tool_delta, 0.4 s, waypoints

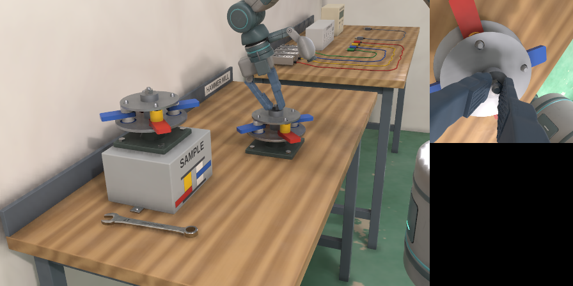R 151 406 1207, 32 95 -6, 93 -33 -18, 14. Camera 530, -2 39 92, 100 4 0

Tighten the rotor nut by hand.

R494497503500463604492
